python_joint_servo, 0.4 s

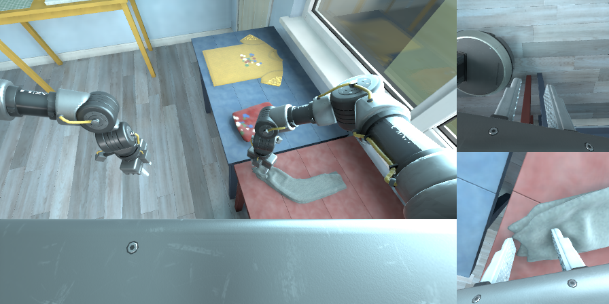R joints 72 10 -122 81 -56 -11 20, 452 -138 796, -5 -6 -100, -61 -79 8, 52. L joints 85 44 -121 120 -61 -19 72, 390 302 923, 0 0 -100, 100 0 0, 34. Torso joints 873. Base. Head 0 61. Camera 115 1 1551, 48 0 -88, 0 -100 0
right.servo_j([1.250, 0.177, -2.135, 1.410, -0.985, -0.191, 0.347])
right.gripper.move(0.052)
left.servo_j([1.492, 0.769, -2.109, 2.096, -1.070, -0.338, 1.252])
left.gripper.move(0.034)
torso.move(0.873)
base.move(0.000, 0.000, 0.000)
head.move(0.001, 1.071)

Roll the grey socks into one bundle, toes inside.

right.servo_j([1.245, 0.179, -2.136, 1.402, -0.981, -0.186, 0.338])
right.gripper.move(0.034)
left.servo_j([1.492, 0.768, -2.109, 2.096, -1.072, -0.337, 1.254])
head.move(-0.001, 1.071)
